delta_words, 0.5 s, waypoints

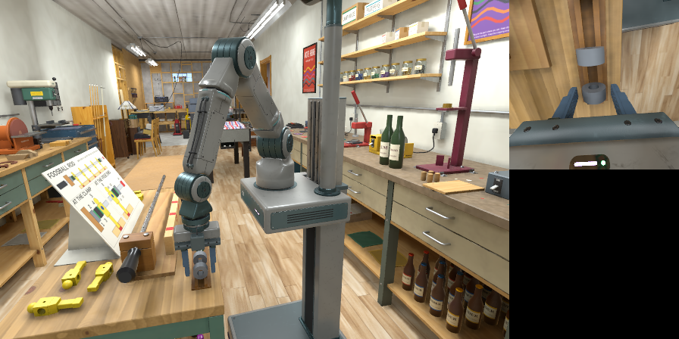R -153 433 658, 0 100 0, 98 0 20, 54. Base. Camera 457, -1 25 97, 100 3 0

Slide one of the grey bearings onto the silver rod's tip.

R up 2 close 27 B500500500
